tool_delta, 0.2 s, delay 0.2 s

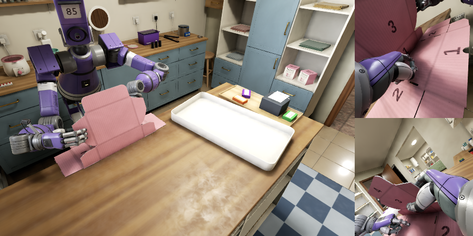R -373 549 644, 76 11 65, 64 -31 -70, 40, tips 15 19 125, 21 74 125, 4 74 125, -12 75 121. L -223 688 821, -1 98 -20, 3 20 98, 0, tips 33 -78 94, 29 -111 121, 6 -40 64, -10 -38 59. Base. Camera 685, 2 60 80, 100 -3 0

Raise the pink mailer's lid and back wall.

R502547500501517523499t500500500i500500500m500498499r500500500 L500505508496500501500t500500500i499515505m500500500 B500500500
